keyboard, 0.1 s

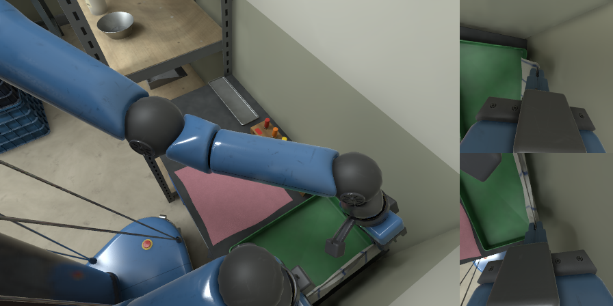R 116 535 29, 43 90 -5, 45 -27 -85, 4. L 292 537 136, 51 84 -19, 39 -43 -82, 4. Base. Camera 695, -1 84 54, 100 1 0

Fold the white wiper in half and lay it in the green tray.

-
